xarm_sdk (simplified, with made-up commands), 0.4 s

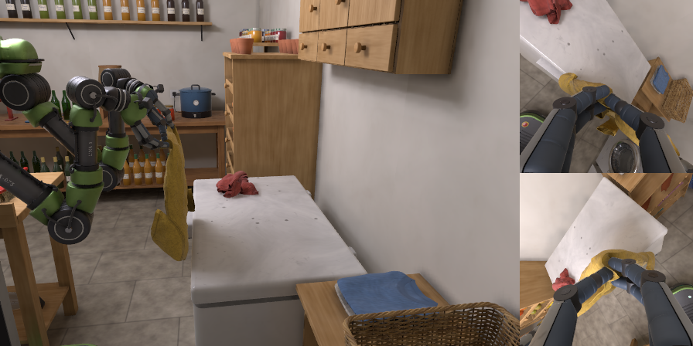R 560 -91 1225, 60 11 -79, -48 -74 -46, 0, tips 0 0 144, 12 11 148, -12 13 142. L 555 124 1226, 60 -9 -79, 50 -73 47, 0, tips 0 6 145, 12 -4 147, -12 -5 147. Base. Camera 685 -1145 1484, 13 94 -32, 99 -14 1
right.set_servo_cartesian([559.7, -90.5, 1225.5, -149.6, -23.2, -46.0])
right.set_gripper_position(0)
right.move_thumb(0.0, 0.3, 144.3)
right.move_index(11.5, 11.1, 148.3)
right.move_middle(-11.5, 12.7, 141.9)
left.set_servo_cartesian([555.1, 124.3, 1225.8, 149.4, -23.1, 47.8])
left.set_gripper_position(0)
left.move_thumb(0.0, 6.1, 145.5)
left.move_index(11.5, -4.2, 147.2)
left.move_middle(-11.5, -5.5, 146.6)
base.move(0.0, 0.0, 0.0)

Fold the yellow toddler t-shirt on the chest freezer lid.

right.set_servo_cartesian([559.0, -97.9, 1209.0, -149.6, -23.3, -46.0])
right.move_thumb(0.0, 25.8, 126.3)
right.move_index(11.5, -18.5, 133.8)
right.move_middle(-11.5, 9.0, 140.1)
left.set_servo_cartesian([554.3, 117.4, 1208.8, 149.4, -23.1, 47.8])
left.move_thumb(0.0, -22.1, 127.6)
left.move_index(11.5, 19.9, 133.7)
left.move_middle(-11.5, 16.5, 134.4)
base.move(-0.1, 0.0, 0.0)
